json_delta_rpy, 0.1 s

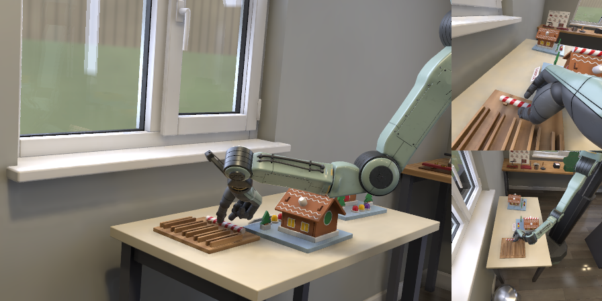R 631 -122 45, 40 -30 -87, -61 -79 0, 14, tips 19 33 148, 20 79 150, 8 52 89, -14 49 79. Base. Camera 524 1464 501, 8 -98 -17, -99 -9 8

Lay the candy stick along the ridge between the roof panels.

{"arm": {"position": {"x": 0.6, "y": -0.7, "z": -4.1}, "rotation": {"roll": -0.2, "pitch": 0.1, "yaw": 0.3}, "grip": 0.10, "thumb": {"thumb_x": 0.5, "thumb_y": 3.2, "thumb_z": -0.9}, "index": {"index_x": 0.9, "index_y": -3.0, "index_z": -0.3}, "middle": {"middle_x": 0.0, "middle_y": -0.1, "middle_z": -1.1}}}
